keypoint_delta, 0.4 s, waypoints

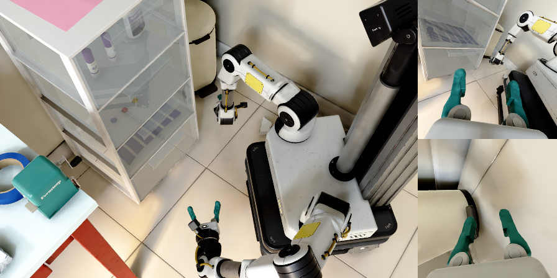R 10 1503 1080, -5 59 81, 44 74 -51, 42. L -58 1211 467, -11 17 98, 98 -14 14, 72. Camera 1559, -3 86 51, 100 4 0

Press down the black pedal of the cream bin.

R477541500467423510423438542 L500500500500500500500500500
